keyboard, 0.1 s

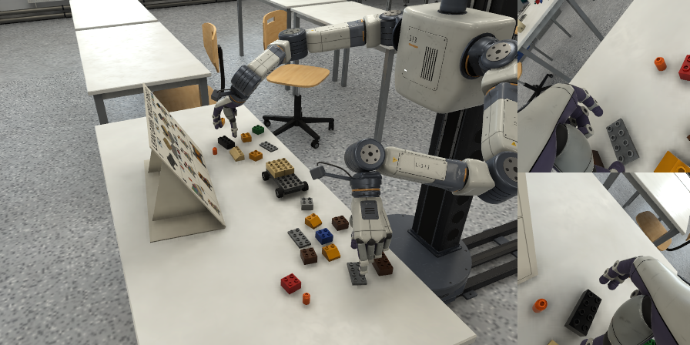R -126 630 1291, 0 100 0, -63 0 77, 76, tips 15 1 125, 24 92 126, 7 92 125, -10 40 66, -21 39 60. L 201 646 674, 0 100 1, -2 -1 100, 44, tips 15 -6 120, 15 -87 121, 6 -44 74, -10 -40 66, -22 -39 60. Base. Camera 1455, -1 53 85, 100 2 0

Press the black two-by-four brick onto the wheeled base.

R> a1 f1 x1 L> x1
